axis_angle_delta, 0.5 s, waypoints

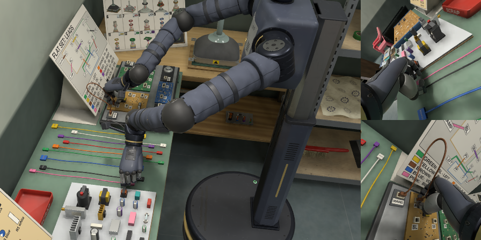R 610 -42 819, 3 -15 -99, 95 -30 8, 0, tips 13 35 123, 17 56 124, 7 44 68, -10 41 60, -21 39 55. L 491 325 775, 0 0 -100, -2 -100 0, 3, tips 17 -34 107, 18 -60 108, 6 -43 74, -10 -40 66, -22 -39 60. Base. Camera 307 1279 1899, 1 -76 -65, -99 -8 7

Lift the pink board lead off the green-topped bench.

right position: 0.0 0.0 -0.1; rotation: -0.42 0.91 0.06 0.1; gripper: 1.4; thumb: 0.3 -0.9 0.1; index: -0.2 0.9 0.1; middle: -0.1 0.0 0.8; ring: 0.0 0.0 0.4; little: 0.0 0.0 0.4
left position: 0.6 -0.2 -2.1; rotation: -0.32 -0.94 -0.11 0.1; gripper: 0.1; thumb: 0.0 -0.1 -0.1; index: 0.0 0.1 0.0; middle: 0.0 -0.1 0.0; ring: 0.0 0.0 -0.1; little: 0.1 0.0 0.0
base: 0.0 0.0 0.0
